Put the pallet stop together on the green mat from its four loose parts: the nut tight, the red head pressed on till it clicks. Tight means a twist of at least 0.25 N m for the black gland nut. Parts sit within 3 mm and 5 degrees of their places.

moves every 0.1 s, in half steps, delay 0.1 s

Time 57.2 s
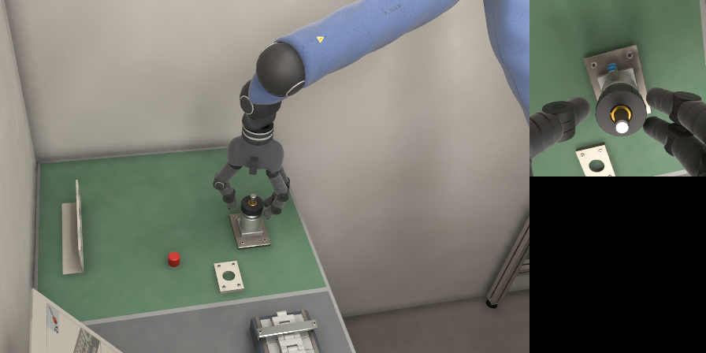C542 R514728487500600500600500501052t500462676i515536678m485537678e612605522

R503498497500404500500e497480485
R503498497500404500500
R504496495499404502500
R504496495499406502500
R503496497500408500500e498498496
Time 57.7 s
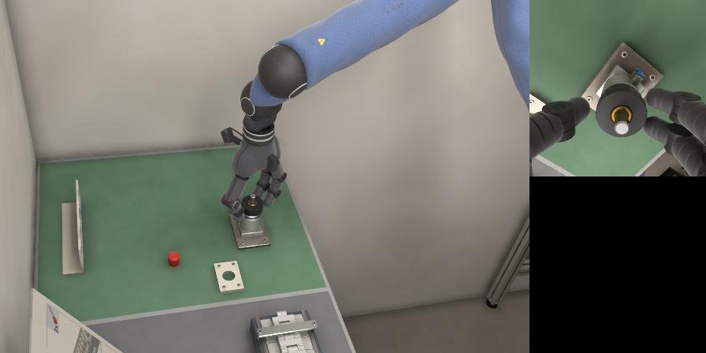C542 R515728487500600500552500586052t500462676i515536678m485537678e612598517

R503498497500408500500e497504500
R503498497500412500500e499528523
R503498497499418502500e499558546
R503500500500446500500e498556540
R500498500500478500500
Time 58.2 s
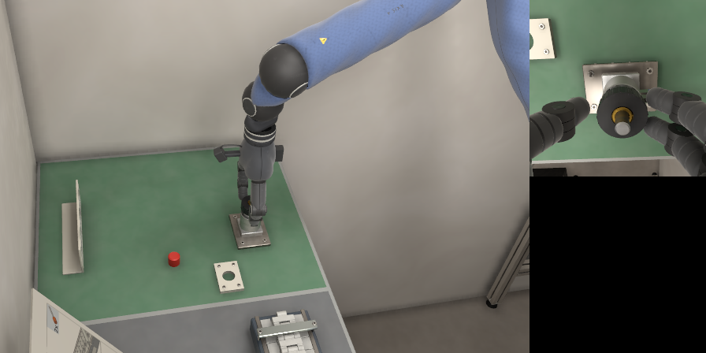C542 R515728486499600500482500598052t500462676i515536678m485537678e613603522

hold
hold
hold
hold
R503498500
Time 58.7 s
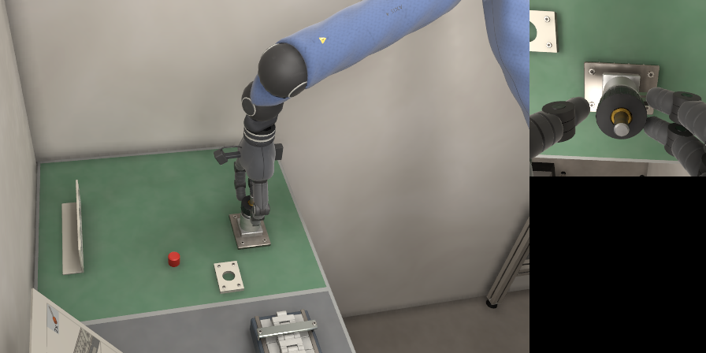C542 R515728486500600500477500597052t500462676i515536678m485537678e613606523

R503498500
hold
hold
R503496497500506500500t500505500i500495500m500495500e495514509
R503496497500514500500t500512500i500489500m500489500e495526516
R501498498500530500500m500489500e495536522
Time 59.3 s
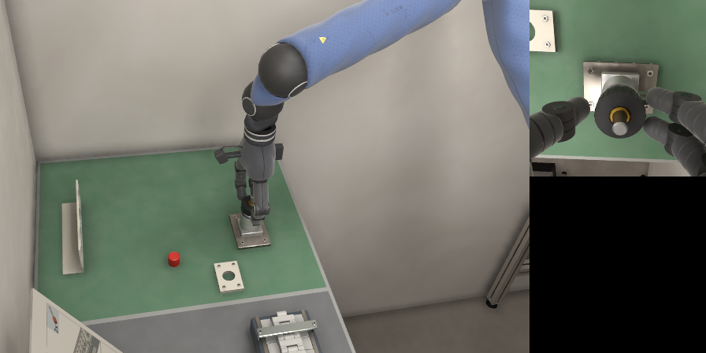C542 R515728487500600500479500598050t500463676i515535678m485536678e613607524

R500498497501548498500t500505499i500496500m500496500e495518509
R500498497501568498500t500512495i500491497m500491497
R500498497501586498500t500522490i500484494m500484494e496516507
R498498499502594501500t500524490i500481493m500482493
R500496497502594501500t500526491i500480494m500480494e498520512
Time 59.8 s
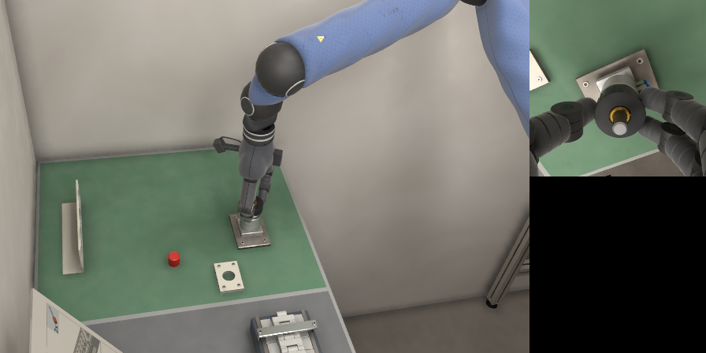C542 R515728487500600500532500595036t500470676i515529677m485529678e612612527

R501496498500594500500t500525491
R500496500500594500500i500480494
R500496500500594500500e497518510
R501496498503594500500
R501496498503594500500
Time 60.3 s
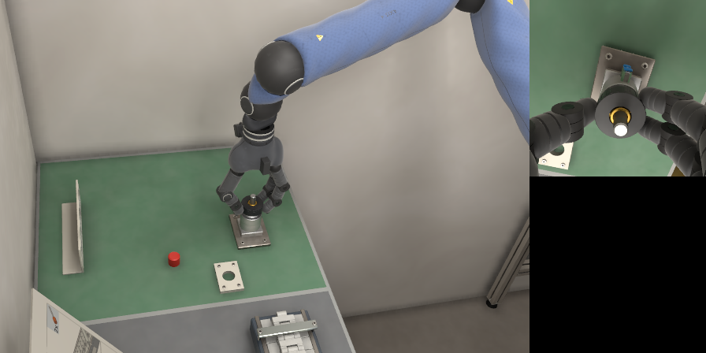C542 R514728487500600500594500534036t500471675i515529677m485529677e612617530

R501496498500594500500e500520510
R503496500500594500500
R503494500500594500500e499516507
R503494500500594500500
R503494500503594500500
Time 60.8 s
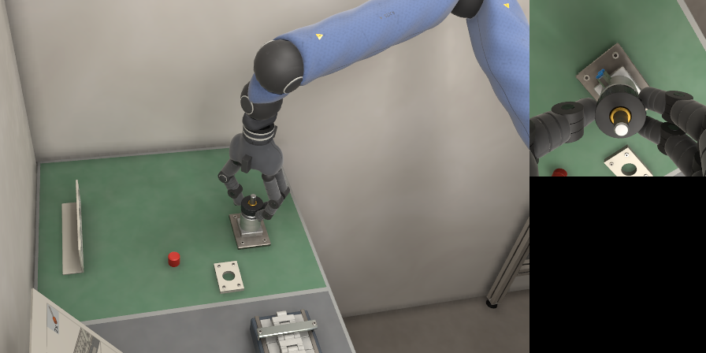C542 R514728488500600500585500447036t500471675i515529677m485529677e612621532

R504496498503596500500e496516507
R503494497500596500500
R504494498500594500500e499516507
R504494498501594498500
R503494497501594498500e496512505
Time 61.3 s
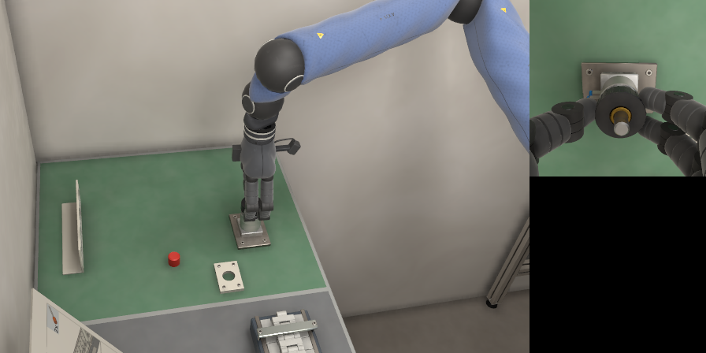C542 R515728488500600500510500401036t500471676i515529678m485529678e612625534

R503494497502594501500
R503494497503594500500e496514505
R503494497501594498500
R503494497500594500500e500506503
R503494497500592500500e504492498
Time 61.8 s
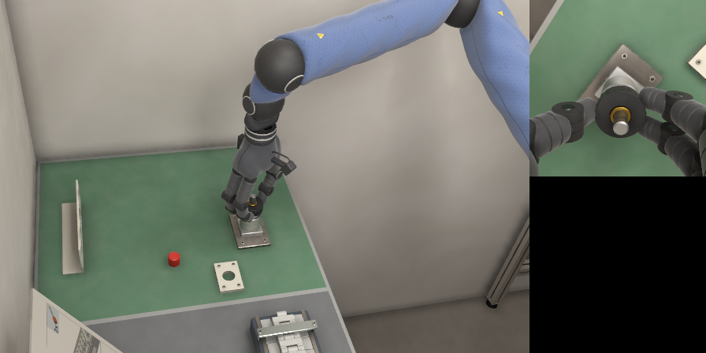C542 R515728488500600500428500431036t500471676i515529678m485529678e611628535

R503494497501588498500
R503494497501586498500
R503494497501586498500e497508503
R503494497500586500500e503476490
R503494497503584500500e504452480
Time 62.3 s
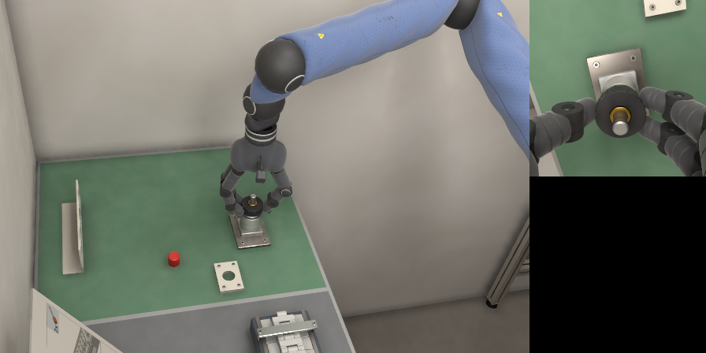C542 R516728487500600500400500508036t500471676i515529678m485529678e612629536

R503494497501574498500e501470486
R503494497500544500500
R504494498500516500500
hold
hold
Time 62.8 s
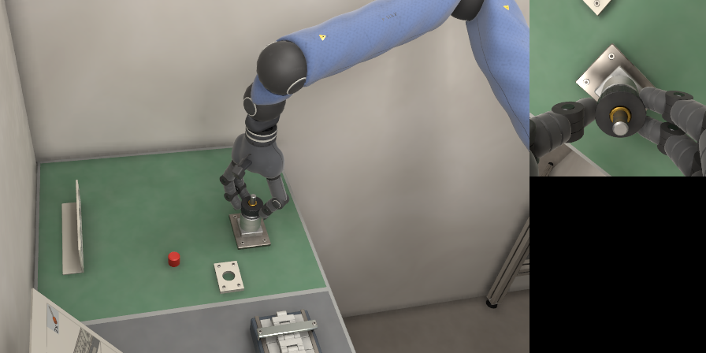C542 R515728487500600500418500557036t500471676i515529678m485529678e612622533

R503496497500500500500
hold
hold
hold
R501496498500500500500
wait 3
R503496497500498500500t500523492
R503496497500492500500t500511497i500490498m500490498
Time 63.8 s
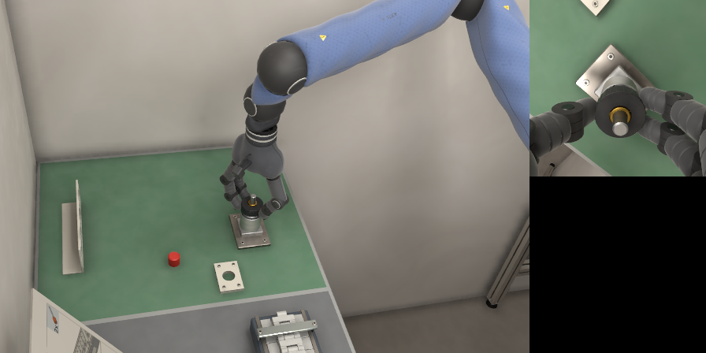C542 R515728487499600500419499558036t500471676i515529678m485529678e612623533

R504494498500484497500t500499500i500500501m500500501
R504494498500464497500t500498500i500502500m500502500
R503496500500442500500t500497500i500502500m500502500e500494497
R503496500500424500500t500497500i500503499m500503499
R501496498500412500500t500495500i500504499m500505499e499490494
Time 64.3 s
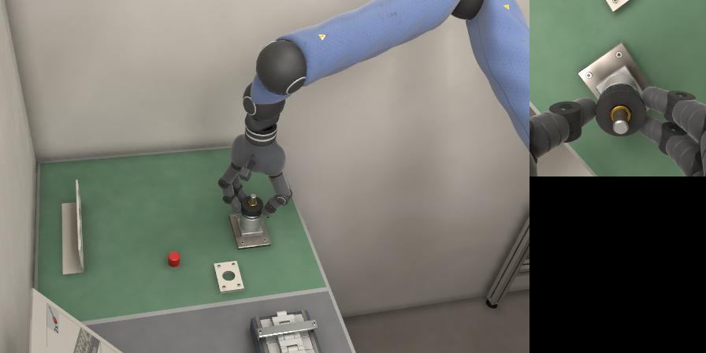C542 R516728487500600500406500534041t500468676i515532678m485531678e612621533

R501498498500406500500t500495500i500505499m500504500
R501496498500406500500i500503500e499490494
R501498498498408499500
R498498499498408499500m500501500e501486493
R498498499499406502500
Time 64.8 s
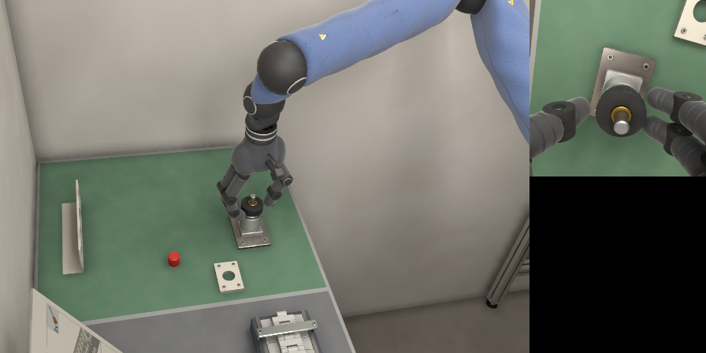C542 R516728487500600500414500450051t500463676i515537678m485536678e613618531

R498494499499406502500e501488493
R500496500500408500500
R500498497500408500500e498486490
R500498497499406502500
R500496497500406500500e499486492
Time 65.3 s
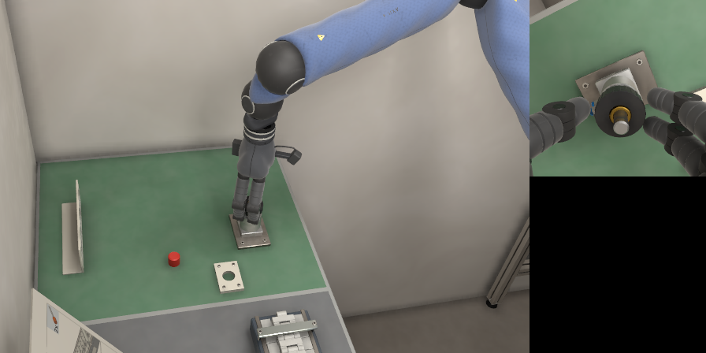C542 R515728488500600500494500400052t500462676i515537678m485537678e613613527

R500496497500408500500
R498496496500408500500e496484489
R500496497499406502500
R500496497499406502500e500482487
R501498496499406502500
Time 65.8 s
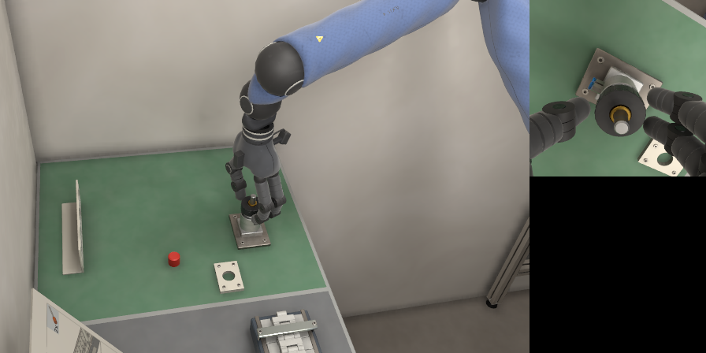C542 R514728488500600500568500427052t500462676i515537678m485537678e612609525

R501498496499404502500e497482485
R501496496502404501500
R501496496502402501500
R503498497499402502500e497484487
R503498497497404500500
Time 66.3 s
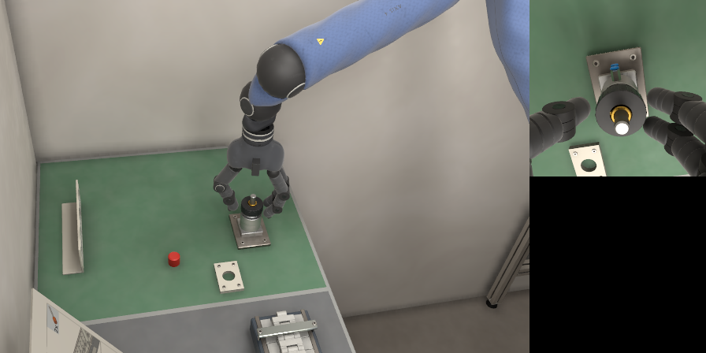C542 R514728487500600501599500511052t500462676i515537678m485537678e612602520

R504496495500404500500
R502496494500404500500
R503496497499406502500e500502500
R501496498499408502500e501510508
R503496500499408502500e499510507
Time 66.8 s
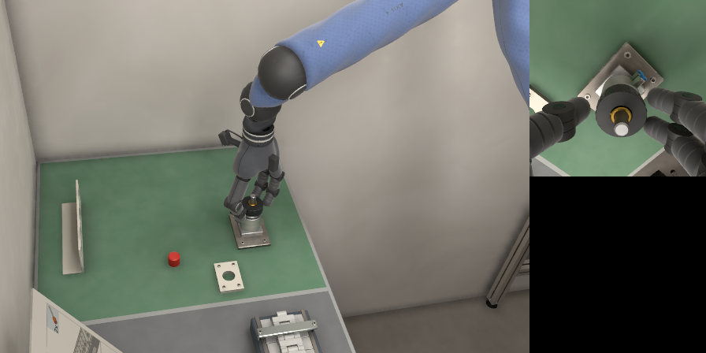C542 R515728487500600500551500586052t500462676i515537678m485537678e612598517

R503496497500412500500e498528522
R504498495500418500500e497560544
R504500498500446500500e498556540
R502498501500478500500
hold
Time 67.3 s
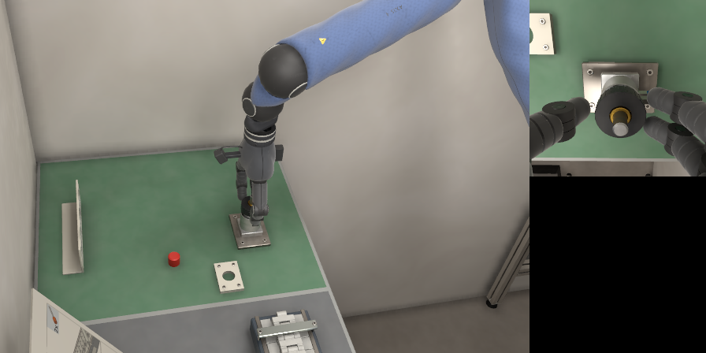C542 R515729487500600500479500598052t500462676i515537678m485537678e613606523

hold
hold
hold
R501498498500506500500t500505500i500495500m500494500e497516510
R501498496500514500500t500511500i500489500m500488500e496528517
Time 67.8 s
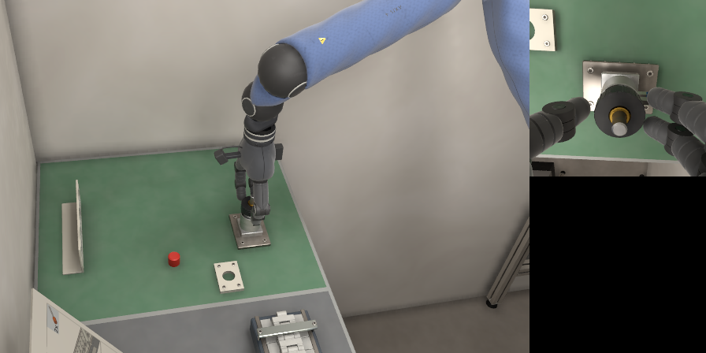C542 R515728487500600500477500597052t500462676i515537678m485537678e613607523

R501498496500530500500i500489500e495536522
R500498497500548500500t500506499i500495499m500495499e494520511
R500498497500570500500t500513495i500490497m500489496
R500498497501586498500t500524490i500484494m500482493e495514506
R500498497501592498500t500524490i500482494m500480493
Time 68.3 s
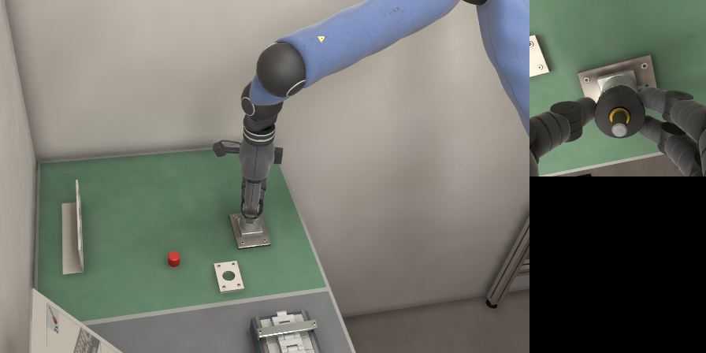C542 R515728487500600500515500599038t500470676i515530678m485530678e612612527

R500496497503594500500t500526490i500480494m500479493
R501494498502594501500m500478493e498520512
R500494497500594500500t500525491
R501494498500594500500e498518509
R501494498500594500500
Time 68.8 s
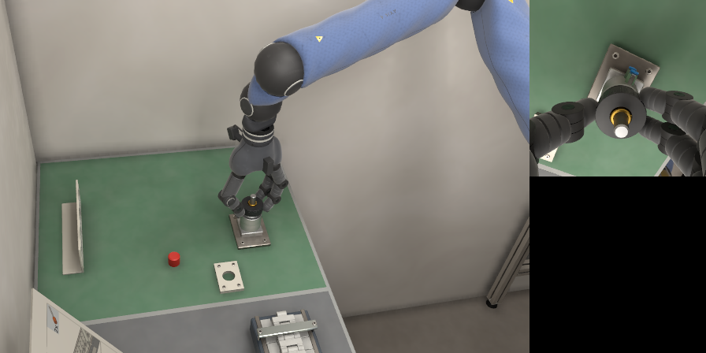C542 R514729487500600500587500550036t500471675i515529677m485530678e611616529

R500494497502596501500
R500494497501596498500e498516509
R500494497501594498500
R500494497501594498500
R501494496502594501500e500518510
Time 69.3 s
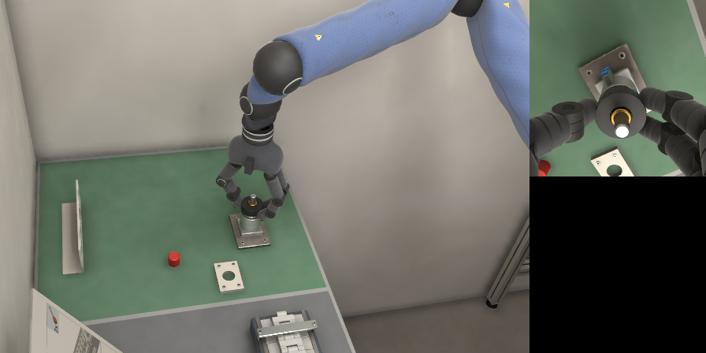C542 R514729488500600500593500462036t500471675i515529678m485530678e611620531

R501494496502594501500
R501494496500594500500e498514506
R500494497500594500500
R501494496500594500500
R501494496500594500500e498516506
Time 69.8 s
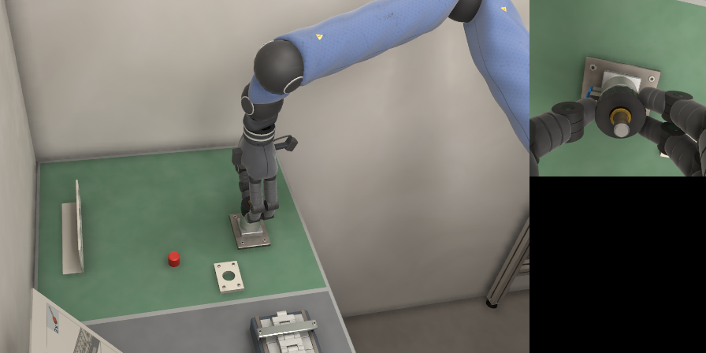C542 R515729488500600500528500404036t500471676i515529678m485529678e611624534

R501494496500594500500
R499494494501594498500e496512505
R499494494501594498500
R499494494502594501500e498516506
R501494496502594501500e502508504
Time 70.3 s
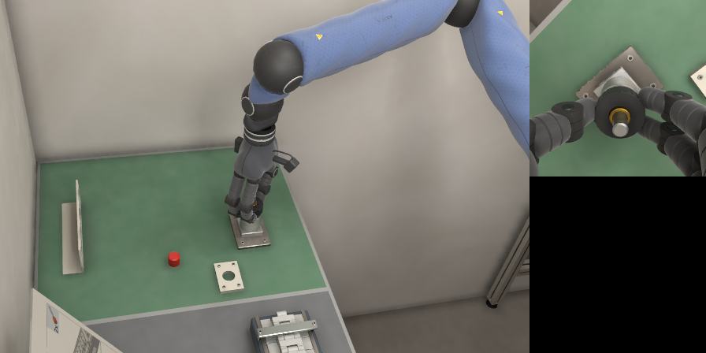C542 R515729488501600500442500419036t500470676i515528678m485529678e611628535

R500494497500592500500e501496498
R498494496500588500500
R499494494500586500500e497510503
R499494494500586500500e498498499
R499494494502586501500e502476488
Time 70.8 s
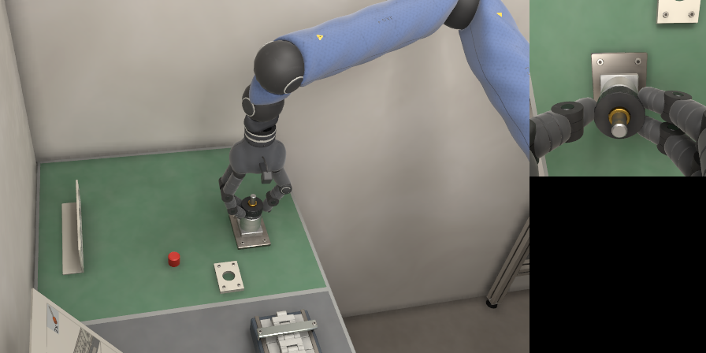C542 R515729487500600500400500492036t500470676i515528678m485529678e611629535

R499494494502584501500e504462483
R499492494500574500500
R501494496500544500500e498498499
R500494497500516500500
hold
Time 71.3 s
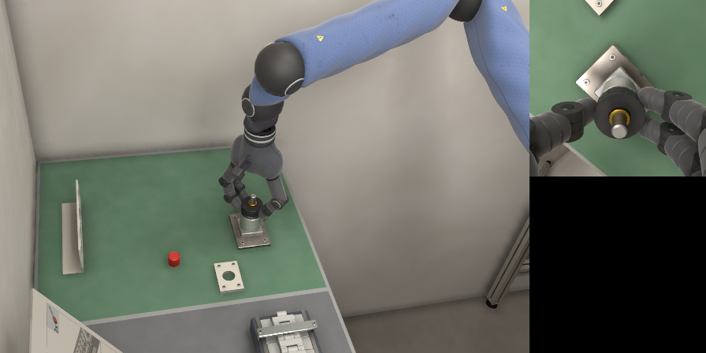C542 R515729487500600500417500556036t500470676i515528678m485529678e611623533

hold
R501494496500492500500t500520493i500486496m500484496
R501494496500484500500t500507498i500495499m500495499
R500494497500464500500t500499500i500501500m500501500
R501494498499442502500t500498500i500502500m500502500e506494499
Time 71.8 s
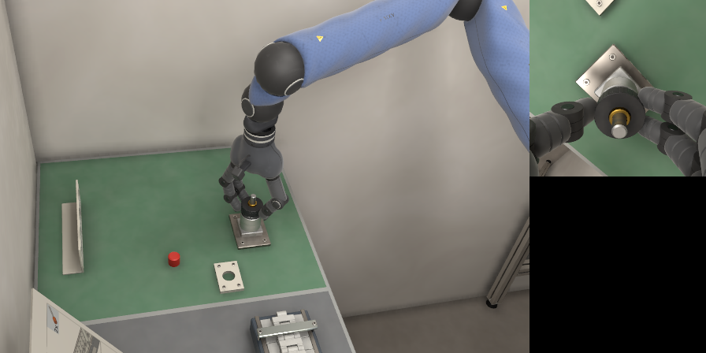C542 R515729487500600500415500553036t500470676i515528678m485529678e611623533

R501494498499422502500t500497500i500503500m500503500
R503496500500412500500t500497500i500504500m500504500
R502498501500408500500t500495500i500506500m500505500e499490494
R502498501500406500500
R501496498500406500500e501486493
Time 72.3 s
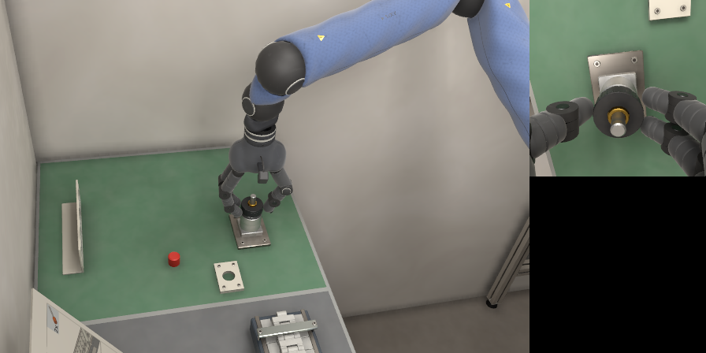C542 R515729487500600500401500483046t500465676i515533678m485534678e612620531

R501498498500406500500
R501498498500408500500i500501500e499490494
R500498500499408502500
R500496500499406502500e501486493
R500496500500406500500
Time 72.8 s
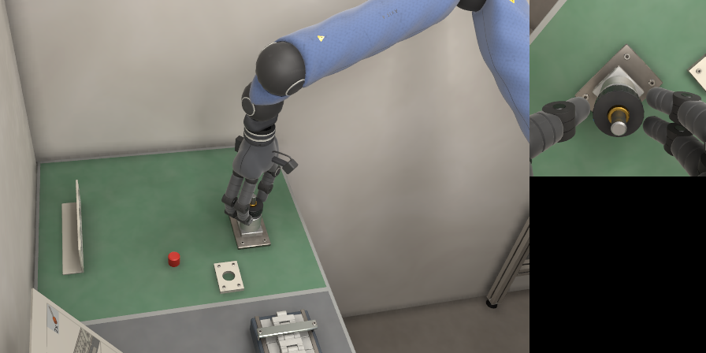C542 R515729487500600500452500413052t500462676i515536678m485536678e613616529

R500496497500408500500e496486489
R500498497500408500500
R500496497499406502500e499486489
R500496497499406502500
R501496496500408500500e496484489
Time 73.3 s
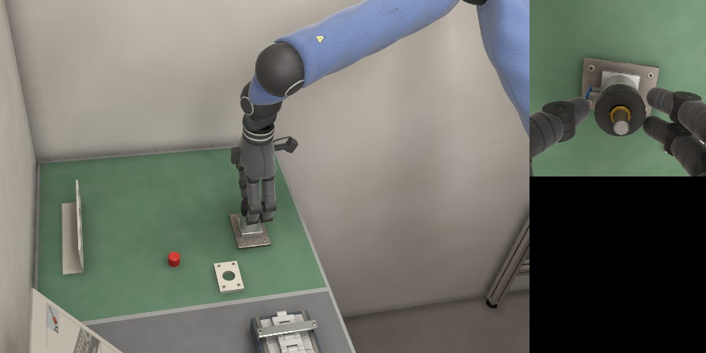C542 R515729488500600500538500408052t500462676i515536678m485536678e612610526

R501498496500408500500
R499496494499406502500e497484487
R501498496499404502500
R503496497500402500500e497482485
R501496496500402500500
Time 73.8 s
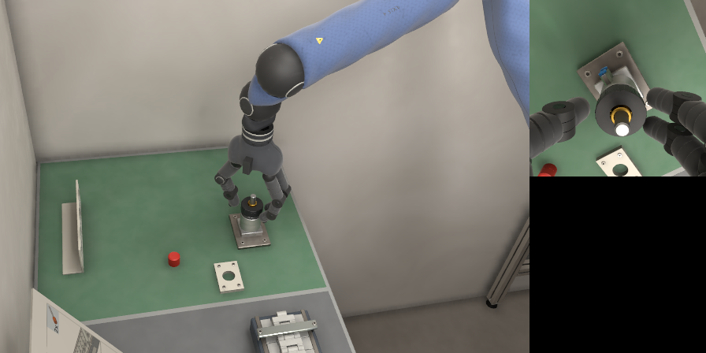C542 R514729487500600500596500473052t500462676i515536678m485536678e612605522

R501496496499404502500e497480485
R503498497499406502500
R503496497499406502500
R503496497499406502500
R503498497499408502500e498502499
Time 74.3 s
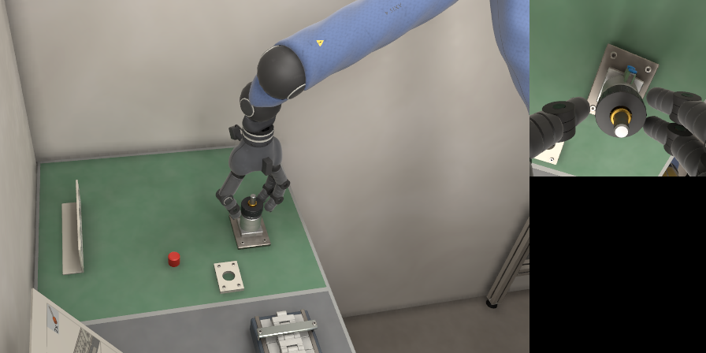C542 R514729487500600500579500561052t500462676i515536678m485536678e612599518

R503496497500408500500e499508504
R503496497500408500500e499508504
R503496497499412502500e499524520
R503498497499418502500e500556544
R504498498500442500500e497556542
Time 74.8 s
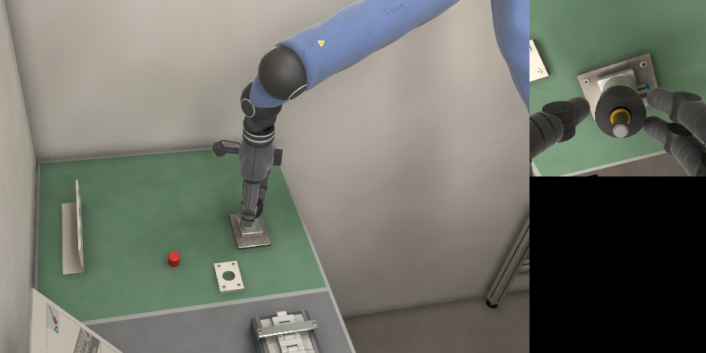C542 R515729487500600500504500600052t500462676i515536678m485536678e612600519

R503498500500474500500
R501496496
hold
hold
hold
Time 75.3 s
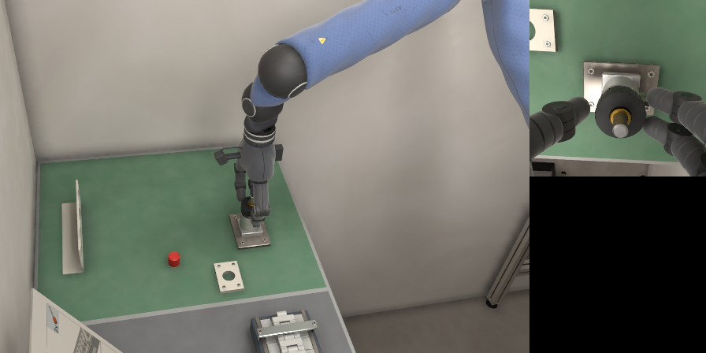C542 R515729486500600500477500597052t500462676i515536678m485536678e613607524

R501498498501506498500t500505500i500495500m500495500e495516509
R501498498501514498500t500512500i500488500m500488500e495528516
R500498497500530500500t500502500i500498500m500498500e496536520
R500496497502548501500t500510497i500492498m500491498e497518510
R500498497503568500500t500519493i500486495m500485495e495508503
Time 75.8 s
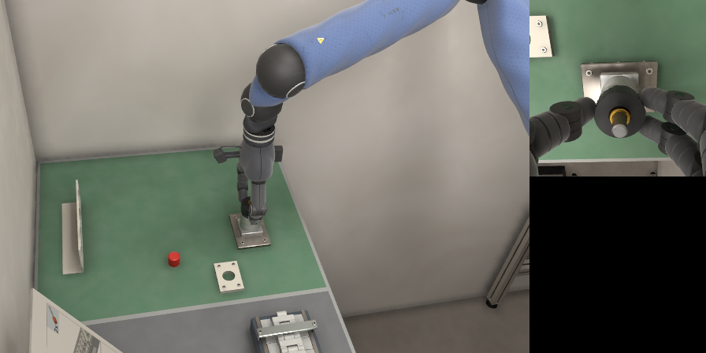C542 R515729487500600500490500599040t500469677i515530678m485531679e612611526

R500496497501586498500t500526490i500480494m500479493
R500498497500594500500e498520512
R501496498500594500500t500525491i500480494m500478493
R501496498502594501500t500524491
R501496498503594500500e497520510
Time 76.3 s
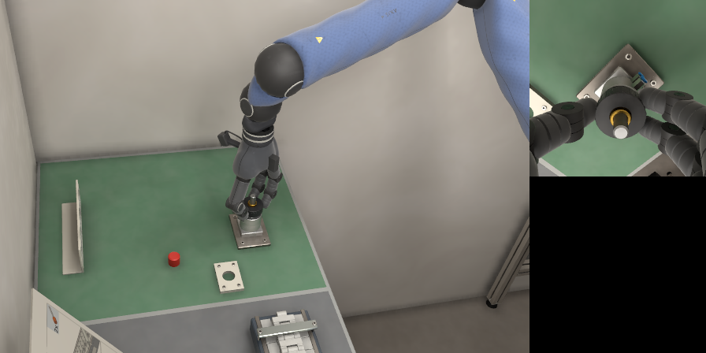C542 R514729487500600500570500571035t500471675i515528677m485529678e612616529

R501496498501594498500
R500496497500594500500e497520510
R501496498502594501500
R501496498502594501500e498518509
R501496498500594500500
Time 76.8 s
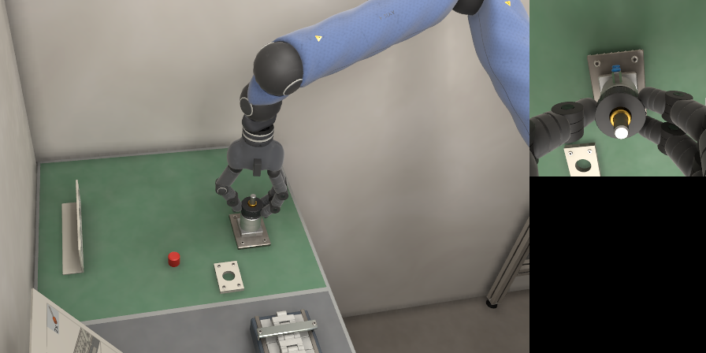C542 R514729488500600500600500498035t500471675i515528677m485529678e611619531

R501496498500594500500
R500496497501594498500e495516506
R501496498501596498500
R500494497503596500500e499514507
R501494498502594501500
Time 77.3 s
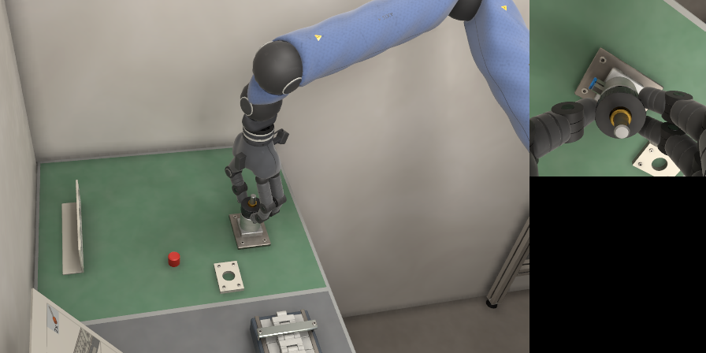C542 R515729488500600500560500420035t500471675i515528677m485529678e611623533

R501496498500594500500e499516507
R500494497500594500500
R500494497503594500500
R500494497503594500500e499510504
R500494497500594500500
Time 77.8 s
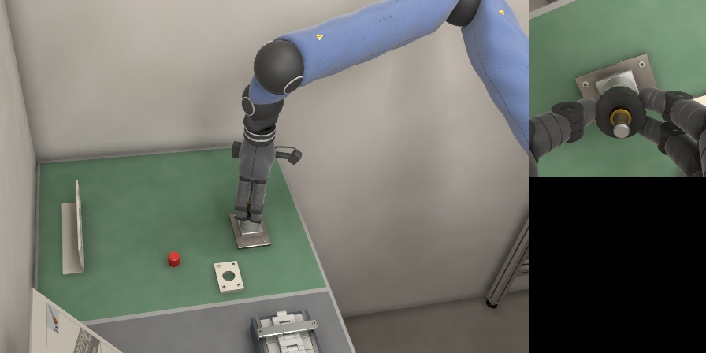C542 R515729488500600500474500403036t500471675i515528677m485529678e611627535

R500494497500594500500
R500494497503594500500e500504503
R500494497503592500500e500492497
R500494497503588500500
R500494497500586500500e502508504
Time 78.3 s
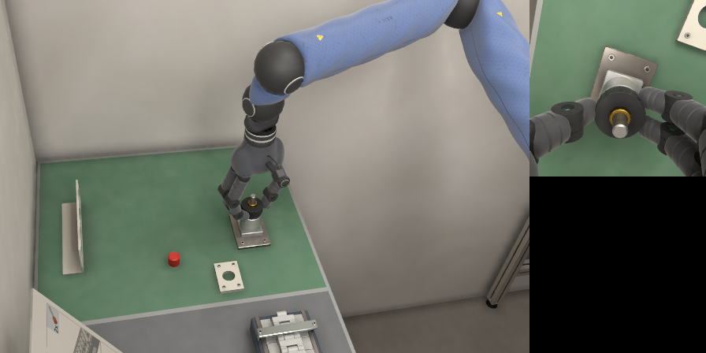C542 R515729487500600500408500460035t500471675i515528677m485529678e611628535

R500494497500588500500
R500494497503586500500e499482492
R500494497503582500500e504450480
R500494497500574500500e504466485
R501494498500546500500
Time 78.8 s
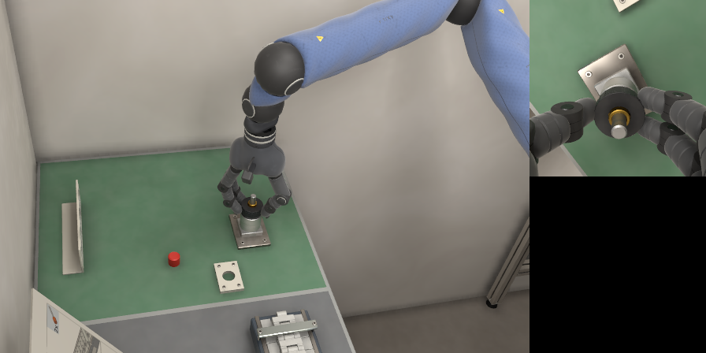C542 R515729487500600501408500539035t500470676i515528677m485529677e611624533

R503494500500516500500
hold
hold
R503496497500500500500
hold
hold
hold
R501496498500500500500
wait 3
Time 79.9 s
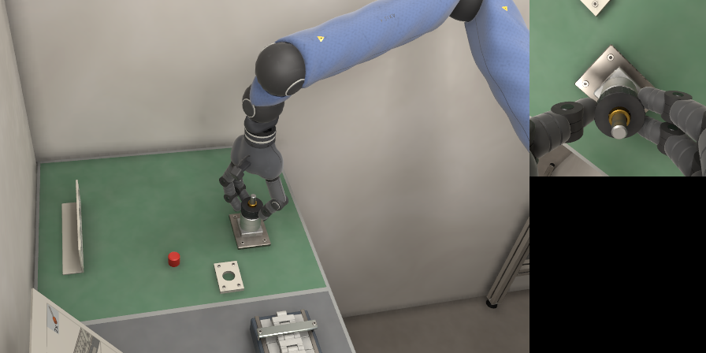C542 R515729487500600500418500558035t500470676i515528677m485529678e612623533

R501496498500494500500t500518494i500487496m500486496
R503494500500484500500t500505499i500496499m500496499
R503494500500464500500t500499500i500501500m500501500
R503494500500442500500t500498500i500502500m500502500e498494496
R503496500500424500500t500497500i500503500m500503500
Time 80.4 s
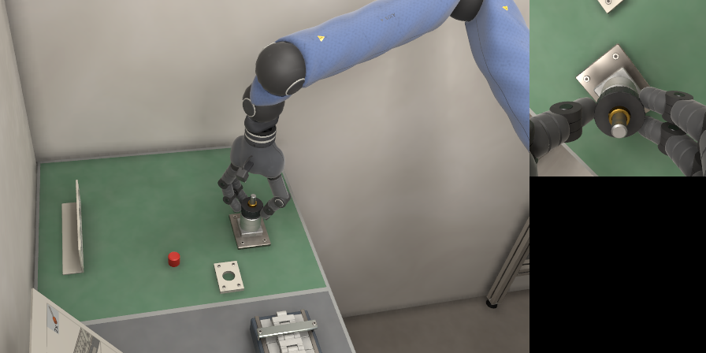C542 R515729487500600500408500540039t500468676i515530678m485530678e612623533

R501496498500412500500t500496500i500504500m500505500e498488493
R501498498500408500500t500495500i500506500m500505500
R501496498500406500500e498490493
R501498498500406500500
R500496500500406500500e499486492
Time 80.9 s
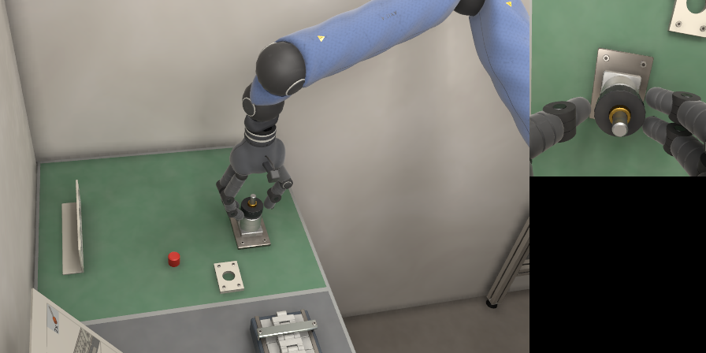C542 R515729488500600500409500458051t500463676i515536678m485536678e612619531

R500498500500408500500
R500496497500408500500e499486492
R500496497500406500500
R498496499500406500500e499486492
R498498499497408500500
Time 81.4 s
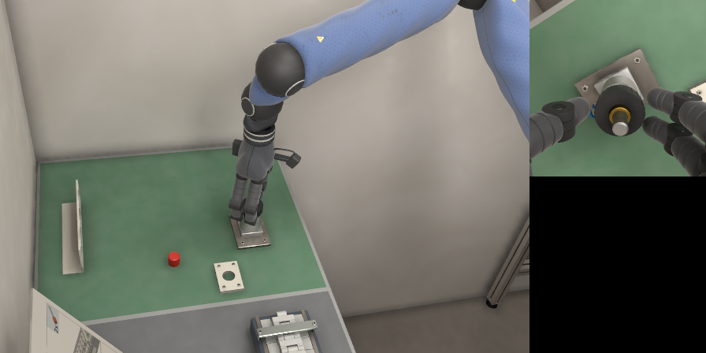C542 R515729488500600500477501403052t500462676i515537678m485536678e612615529

R500498497498408499500e498486490
R500496497500406500500
R500496497499406502500e499482489
R501498496499406502500
R501496496499404502500
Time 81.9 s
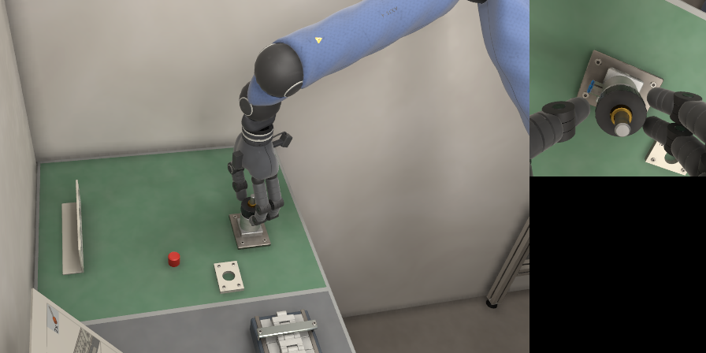C542 R514729488500600500562500421052t500462676i515537678m485536678e612609525

R501496496500402500500e497482485
R501498496500402500500
R501496496499402502500e499482486
R501496496499404502500
R503496497499404502500e497482485
